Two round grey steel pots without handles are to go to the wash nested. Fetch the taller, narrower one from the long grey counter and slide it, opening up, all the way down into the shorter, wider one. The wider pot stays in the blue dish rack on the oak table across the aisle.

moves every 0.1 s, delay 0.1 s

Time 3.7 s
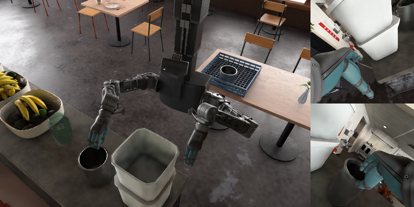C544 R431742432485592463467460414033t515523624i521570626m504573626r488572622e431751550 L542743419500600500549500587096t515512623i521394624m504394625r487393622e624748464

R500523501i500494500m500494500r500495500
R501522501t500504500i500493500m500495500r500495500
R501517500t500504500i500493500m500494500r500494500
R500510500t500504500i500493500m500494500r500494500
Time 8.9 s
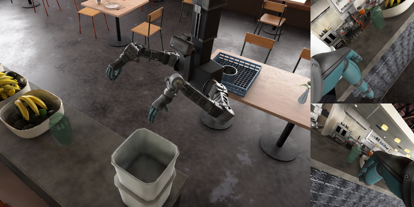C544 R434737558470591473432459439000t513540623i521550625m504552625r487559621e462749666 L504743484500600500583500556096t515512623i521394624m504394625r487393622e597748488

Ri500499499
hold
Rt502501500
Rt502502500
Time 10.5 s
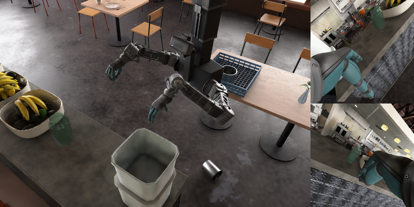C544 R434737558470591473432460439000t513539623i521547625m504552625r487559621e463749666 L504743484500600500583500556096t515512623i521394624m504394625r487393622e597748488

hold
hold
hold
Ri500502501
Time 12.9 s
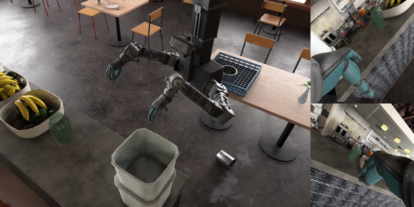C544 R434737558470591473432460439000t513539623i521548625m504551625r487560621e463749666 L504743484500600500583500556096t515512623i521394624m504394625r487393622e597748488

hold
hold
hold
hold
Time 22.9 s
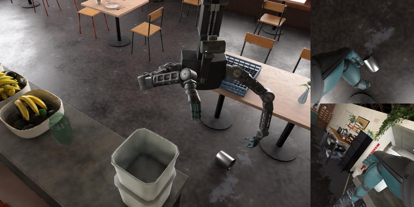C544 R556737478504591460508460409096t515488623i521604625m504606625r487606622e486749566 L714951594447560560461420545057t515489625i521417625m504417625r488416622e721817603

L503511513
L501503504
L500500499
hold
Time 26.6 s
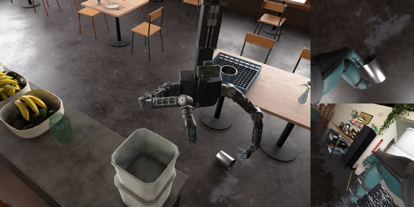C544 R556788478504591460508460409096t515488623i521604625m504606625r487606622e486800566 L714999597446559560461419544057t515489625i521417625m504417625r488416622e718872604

R500523500e500523500 L500523500e500523500
R500524500e500524500 L500523500e500523500
R500523500e500523500 L500523500e500522501
R500522500e500522500 L500522500e500522500
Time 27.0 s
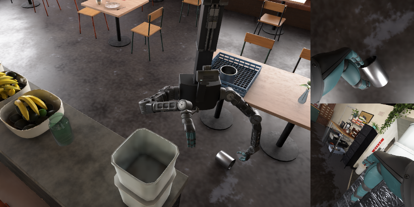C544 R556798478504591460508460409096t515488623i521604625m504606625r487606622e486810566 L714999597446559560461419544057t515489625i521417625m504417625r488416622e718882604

R500520500e500521500 L500521500e501520500
R500521500e500522500 L500521500e501521500
R500522500e500522500 L500521500e501521500
R500522500e500522500 L500522500e500522500
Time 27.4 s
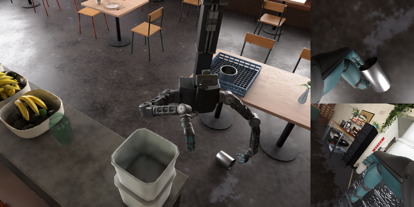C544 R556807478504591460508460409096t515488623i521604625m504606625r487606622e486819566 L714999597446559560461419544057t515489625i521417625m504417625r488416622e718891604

R500523500e500522500 L500523500e499523500
R500522500e500522500 L500522500e500522500
R500521500e500522500 L500521500e501521500
R500521500e500522500 L500522500e500522500
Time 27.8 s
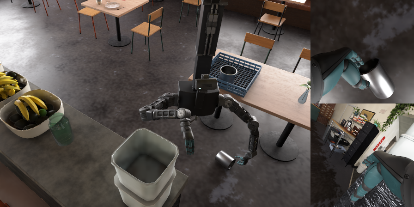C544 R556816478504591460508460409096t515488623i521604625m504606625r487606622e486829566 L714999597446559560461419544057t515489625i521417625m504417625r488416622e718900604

R500522500e500522500 L500522500e500521500
R500520500e501521500 L500519500e502519500
R500516500e502519500 L500516500e505514500
R500511500e502514500 L501512500e504511500
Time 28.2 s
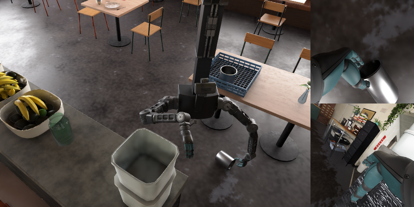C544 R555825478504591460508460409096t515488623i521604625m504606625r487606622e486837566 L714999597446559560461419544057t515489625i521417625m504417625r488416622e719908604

R500508500e501509500 L501508500e502508500
R500504500 L500504500
hold
hold
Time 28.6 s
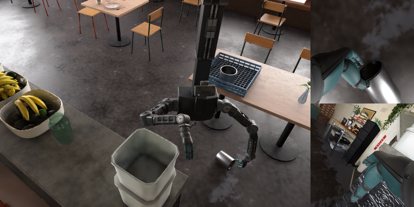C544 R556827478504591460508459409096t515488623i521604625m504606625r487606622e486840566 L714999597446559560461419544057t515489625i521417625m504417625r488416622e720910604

hold
hold
hold
hold
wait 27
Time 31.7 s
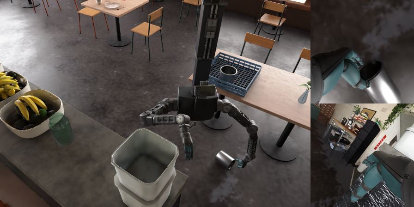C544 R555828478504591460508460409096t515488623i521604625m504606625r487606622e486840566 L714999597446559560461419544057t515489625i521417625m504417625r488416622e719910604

hold
hold
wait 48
L496502503501501501500t500497500i500503500m500504500r500504500
L493504508503501502500t500495500i500505500m500505500r500505500
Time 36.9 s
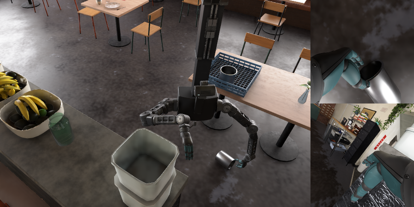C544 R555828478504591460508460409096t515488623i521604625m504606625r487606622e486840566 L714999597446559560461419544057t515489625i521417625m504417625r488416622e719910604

L489505511505502504500i500505500m500505500r500505500
L489506512506502505500t500496500i500505500m500505500r500505500
L488506511506502505500t500496500i500505500m500505500r500505500
L489505512506502505500t500496500i500505500m500505500r500505500
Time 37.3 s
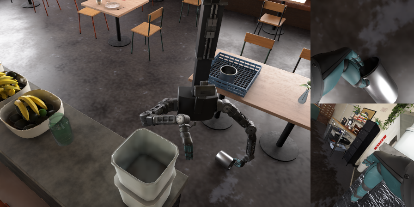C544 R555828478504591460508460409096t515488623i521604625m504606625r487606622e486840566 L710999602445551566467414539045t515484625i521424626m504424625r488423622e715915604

L489505513505501504500t500496500i500505500m500505500r500505500
L489505513503501502500t500495500i500505500m500505500r500505500
L491504511t500495500i500506500m500505500r500505500
L492502509t500495500i500506500m500505500r500505500
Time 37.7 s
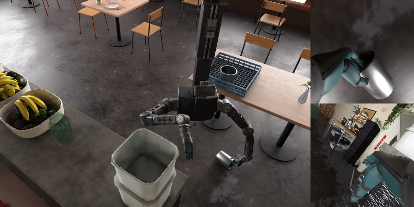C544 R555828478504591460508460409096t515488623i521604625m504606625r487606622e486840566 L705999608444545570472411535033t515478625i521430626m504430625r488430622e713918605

L496501505t500495500i500506500m500505500r500505500
Lt500495500i500506500m500505500r500505500
Lt500494500i500506500m500505500r500505500
Lt499494500i500506500m500505500r500505500
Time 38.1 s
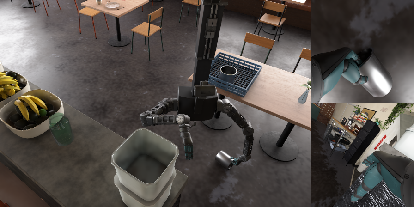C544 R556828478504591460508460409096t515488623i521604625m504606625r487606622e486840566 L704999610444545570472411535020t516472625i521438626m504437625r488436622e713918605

Lt499495500i500506500m500505500r500505500
Lt500494500i500506500m500505500r500501500
Lt500494500i500506500m500505500
Lt500494500i500505500m500506500
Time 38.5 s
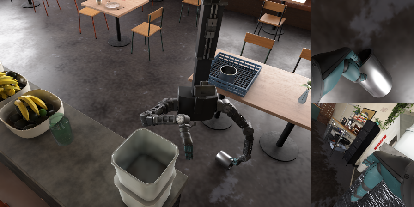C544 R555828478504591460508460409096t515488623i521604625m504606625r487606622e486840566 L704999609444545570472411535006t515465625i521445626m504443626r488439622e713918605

Lt500494499i500501499m500506499
Lt501494498i500506498m500501499r500501499
Lt502485494i499512495m500501498r500502499
L501500500500500500500t503475490i499514494m500503498r500503499
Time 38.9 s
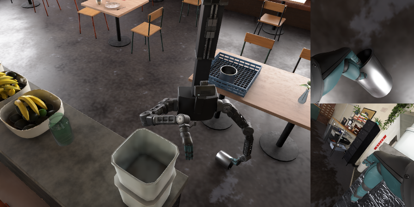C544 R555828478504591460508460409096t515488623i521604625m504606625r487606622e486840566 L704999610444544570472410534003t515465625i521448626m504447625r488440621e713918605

L501500499t504472488i499512494m500505497
Lt504473489i499510495m500504498
Li498510495r500501500
L499500499i498510495r500501500
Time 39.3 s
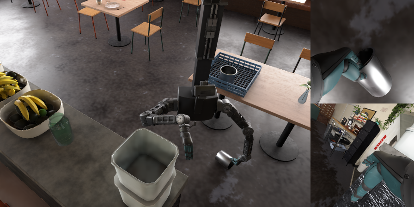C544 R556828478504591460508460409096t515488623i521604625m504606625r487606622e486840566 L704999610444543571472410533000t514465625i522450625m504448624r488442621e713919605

L497498500497501498500
L495495501495502496500
L492492502494505495500
L489491500492507495500
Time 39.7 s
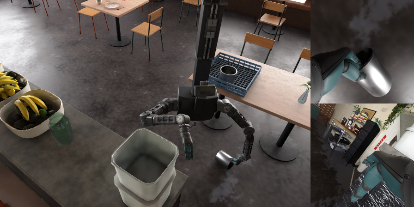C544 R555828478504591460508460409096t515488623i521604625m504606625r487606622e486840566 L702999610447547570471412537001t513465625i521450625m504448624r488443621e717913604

L486490496491511495500
L485489493491513495500
L486490491491514495500t506474489i499510495r500501500
L488490491491514495500
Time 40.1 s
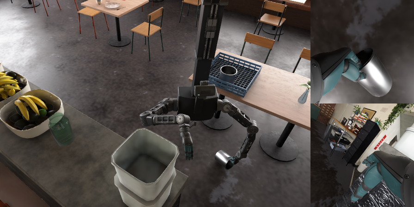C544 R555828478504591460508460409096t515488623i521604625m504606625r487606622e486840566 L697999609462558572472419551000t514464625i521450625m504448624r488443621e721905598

L489491490490514496500
L490491489490514497500
L492492487490515497500
L493492484490515497500
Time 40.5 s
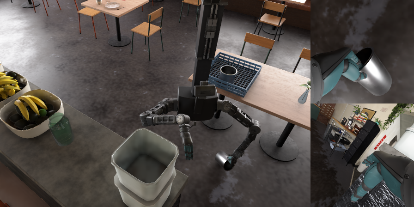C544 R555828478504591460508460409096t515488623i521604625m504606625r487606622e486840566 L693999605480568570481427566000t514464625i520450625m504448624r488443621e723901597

L494492481489514497500
L495491479488513498500
L495490478487513499500
L496490478487512499500i500508496r500502500
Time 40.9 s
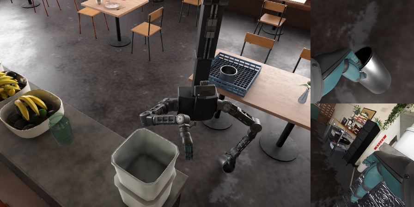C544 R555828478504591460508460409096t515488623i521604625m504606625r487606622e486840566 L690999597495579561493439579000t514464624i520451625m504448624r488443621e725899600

L496491479487512500500
L495490480487512500500
L496486473486509501500
L498482463485504501500t504475490i499508496r500502499
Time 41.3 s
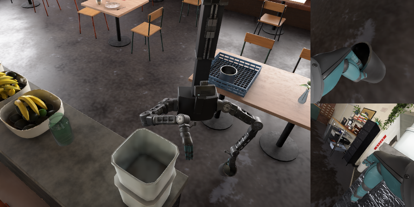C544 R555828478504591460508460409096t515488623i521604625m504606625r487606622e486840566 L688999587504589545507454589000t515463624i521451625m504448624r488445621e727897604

L499478454484501501500
R501500499 L498476450485499501500
L497475451487498501500
L496474453488497501500
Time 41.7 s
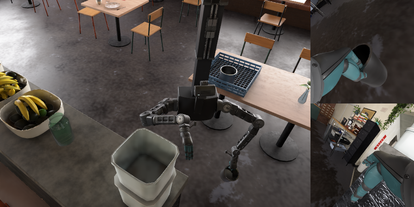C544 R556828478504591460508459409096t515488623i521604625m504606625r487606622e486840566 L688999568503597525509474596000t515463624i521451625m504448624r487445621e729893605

L496473453489496501500e501494494
L496473453490496501500e500494491
L495472451491495500500
L494472452492494500500
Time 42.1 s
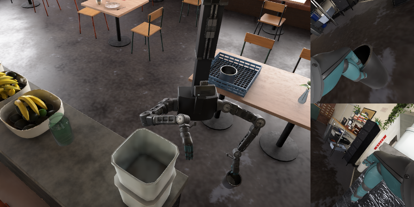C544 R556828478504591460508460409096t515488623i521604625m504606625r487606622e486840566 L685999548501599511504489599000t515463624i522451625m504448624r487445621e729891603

L492474455493494500500
L492476459494494500500
L494479465495494500500
L496484474496495500500
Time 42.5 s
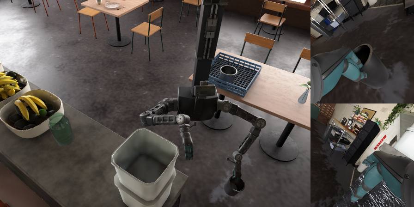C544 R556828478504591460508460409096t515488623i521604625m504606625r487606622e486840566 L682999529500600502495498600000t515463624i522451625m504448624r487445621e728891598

L498490485
Lt504476490m501505497
hold
hold
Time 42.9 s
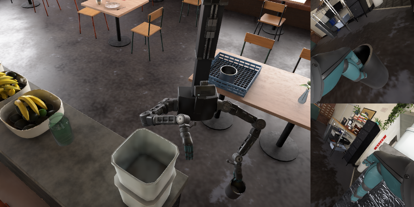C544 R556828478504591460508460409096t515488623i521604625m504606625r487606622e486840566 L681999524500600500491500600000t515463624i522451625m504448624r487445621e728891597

hold
L500499499
hold
hold
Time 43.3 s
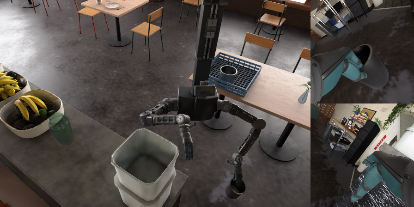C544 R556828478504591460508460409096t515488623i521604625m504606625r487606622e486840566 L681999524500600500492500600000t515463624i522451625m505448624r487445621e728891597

hold
hold
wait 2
L501492492499500500500
L502485484
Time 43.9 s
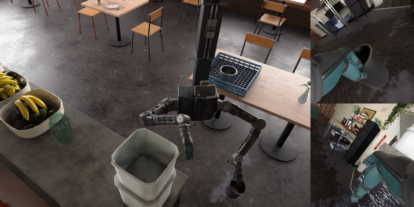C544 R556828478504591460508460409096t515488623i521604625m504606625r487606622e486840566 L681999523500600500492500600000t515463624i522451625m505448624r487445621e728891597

L504477474498499499500
L505472468498499499500
L505466464497499500500e500488489
L505462462497499500500
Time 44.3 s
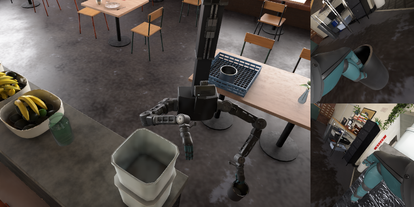C544 R556828478504591460508460409096t515488623i521604625m504606625r487606622e486840566 L682988511501600498490502600000t515463624i522451625m505448624r487445621e728887594

L505459462497499500500i498507497m500504498r501503499
L505458463497499500500
L504457464497499499500
L504456466497499499500
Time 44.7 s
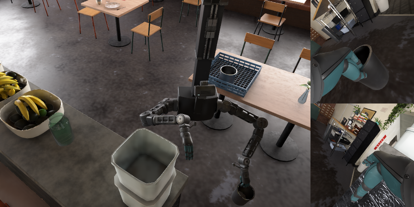C544 R556828478504591460508460409096t515488623i521604625m504606625r487606622e486840566 L684971495501600494489506599000t515463624i520450625m505448624r488446621e727883590

L503454468496499499500
L503453470496499500500
L502452471496499500500
L502451473496499499500t504475490e498488491
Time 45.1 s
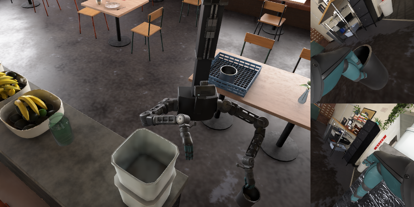C544 R556828478504591460508460409096t515488623i521604625m504606625r487606622e486840566 L685952482502599490488510599000t515463624i520450625m505448624r488446621e727879587

L501450475496498499500e498487491
L501449478496498500500e498488492
L501448480496499500500e498489493
L500447482496499499500e497487491
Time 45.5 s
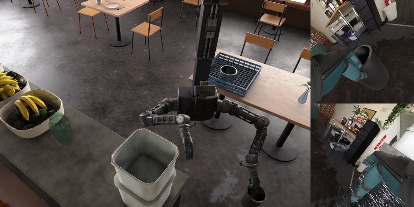C544 R556828478504591460508460409096t515488623i521604625m504606625r487606622e486840566 L686931473502599485486515598000t515463625i520450625m505448624r488446621e726874583

L500446484496499499500e497489492
L499446487497499499500e497490493
L499446490497499500500e497488493
L498445492496498500500e497486493
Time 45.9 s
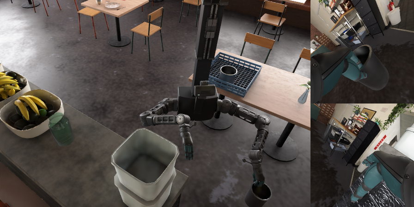C544 R556828478504591460508460409096t515488623i521604625m504606625r487606622e486840566 L685909467504598482484519597000t515463625i520450625m505448624r488446621e724869580

L498445494496498499500
L497444495497499499500
L497444497497499499500
L497444500497499500500
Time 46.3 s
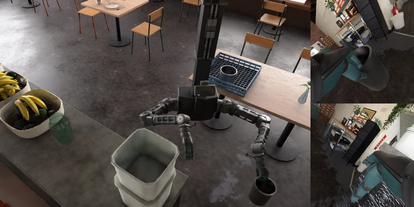C544 R556828478504591460508460409096t515488623i521604625m504606625r487606622e486840566 L684886465505597478482523596000t515463625i520450625m505448624r488446621e723864577

L496445503497499500500
L496445504497499500500e495482494
L496445506e495480495
L495444507498500499500
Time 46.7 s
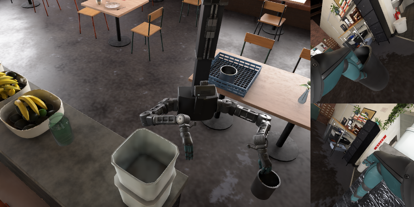C544 R556828478504591460508460409096t515488623i521604625m504606625r487606622e486840566 L683863467505597475481525595000t515463625i520450625m505448624r488446621e720857574

L495445509
L494446510
L494446512
L494446514e489476494
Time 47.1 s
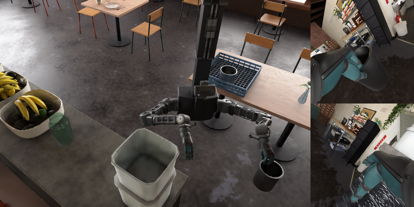C544 R556828478504591460508460409096t515488623i521604625m504606625r487606622e486840566 L680840471505597474481526595000t515463625i520450625m505448624r488446621e716849571

L494446515e489474496
L494447516
L494451516
L494456515
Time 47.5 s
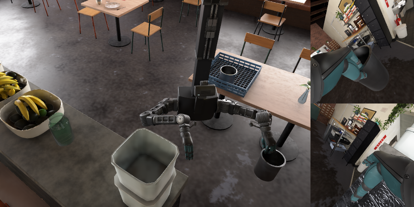C544 R556828478504591460508460409096t515488623i521604625m504606625r487606622e486840566 L678819478506597474481526595000t515463625i520450625m505448624r488446621e711839569

L495464513
L497473510
L499485505
hold
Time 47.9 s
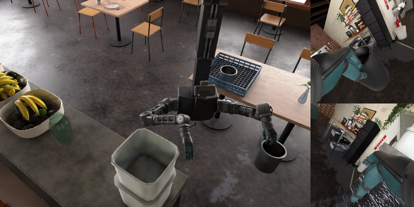C544 R556828478504591460508460409096t515488623i521604625m504606625r487606622e486840566 L676808482506597474481526595000t515463625i520450625m505448624r488446621e707833568

hold
L500499500
hold
hold
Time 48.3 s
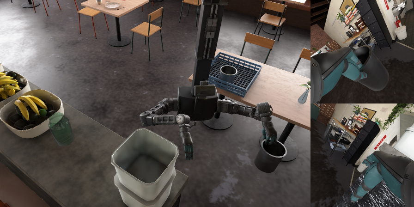C544 R556828478504591460508460409096t515488623i521604625m504606625r487606622e486840566 L676808482506596474481526595000t515463625i520450625m505448624r488446621e707833568

hold
Lt504475489i501507497r500502499
hold
hold
